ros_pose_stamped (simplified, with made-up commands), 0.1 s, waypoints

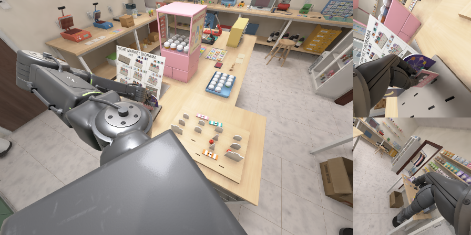R 480 -349 1312, 38 0 -92, 92 0 38, 81, tips 13 -10 103, 18 89 104, 3 90 105, -11 90 102, -24 88 86. L 221 607 924, -15 22 -96, -75 -66 -4, 0, tips 12 -31 105, 20 -43 106, 6 -45 104, -8 -34 50, -18 -34 46. Base. Head 57 54. Camera 91 63 1473, 32 50 -80, 84 -55 0
right_pose: {position: {x: 0.4799, y: -0.3491, z: 1.3124}, orientation: {x: 0.694, y: 0.692, z: 0.138, w: 0.139}}
right_gripper: {position: 0.0806}
right_thumb: {thumb_x: 0.0126, thumb_y: -0.0104, thumb_z: 0.1033}
right_index: {index_x: 0.0177, index_y: 0.0890, index_z: 0.1043}
right_middle: {middle_x: 0.0033, middle_y: 0.0897, middle_z: 0.1053}
right_ring: {ring_x: -0.0105, ring_y: 0.0899, ring_z: 0.1022}
right_little: {little_x: -0.0237, little_y: 0.0879, little_z: 0.0857}
left_pose: {position: {x: 0.2205, y: 0.6067, z: 0.9237}, orientation: {x: -0.904, y: 0.405, z: 0.116, w: 0.071}}
left_gripper: {position: 0.0003}
left_thumb: {thumb_x: 0.0124, thumb_y: -0.0312, thumb_z: 0.1045}
left_index: {index_x: 0.0201, index_y: -0.0431, index_z: 0.1057}
left_middle: {middle_x: 0.0055, middle_y: -0.0451, middle_z: 0.1045}
left_ring: {ring_x: -0.0079, ring_y: -0.0343, ring_z: 0.0500}
left_little: {little_x: -0.0180, little_y: -0.0337, little_z: 0.0457}
base: {forward: 0.0000, left: 0.0000, turn_left: 0.000}
head: {pan: 0.994, tilt: 0.935}

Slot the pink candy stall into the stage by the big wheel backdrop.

right_pose: {position: {x: 0.4797, y: -0.3492, z: 1.3124}, orientation: {x: 0.693, y: 0.695, z: 0.134, w: 0.133}}
right_thumb: {thumb_x: 0.0125, thumb_y: -0.0103, thumb_z: 0.1033}
right_ring: {ring_x: -0.0106, ring_y: 0.0899, ring_z: 0.1022}
left_pose: {position: {x: 0.2205, y: 0.6077, z: 0.9181}, orientation: {x: -0.906, y: 0.400, z: 0.118, w: 0.072}}
left_gripper: {position: 0.0000}
left_thumb: {thumb_x: 0.0139, thumb_y: -0.0382, thumb_z: 0.1025}
left_index: {index_x: 0.0188, index_y: -0.0382, index_z: 0.1039}
left_middle: {middle_x: 0.0048, middle_y: -0.0431, middle_z: 0.1035}
left_ring: {ring_x: -0.0080, ring_y: -0.0344, ring_z: 0.0497}
left_little: {little_x: -0.0178, little_y: -0.0337, little_z: 0.0457}
base: {forward: 0.0001, left: 0.0001, turn_left: -0.001}
head: {pan: 0.991, tilt: 0.935}
